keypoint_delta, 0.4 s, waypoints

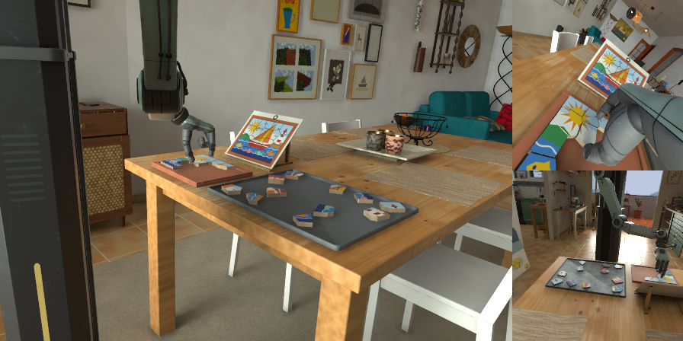R -179 323 1314, 13 99 10, 78 -16 60, 38, tips 20 17 148, 20 95 150, 8 53 84, -13 49 75. Base. Camera 371, 1 27 96, 100 -5 0

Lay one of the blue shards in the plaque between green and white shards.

R644474439489499481477506508t500499500i500502500m499499505r500499505 B500500500
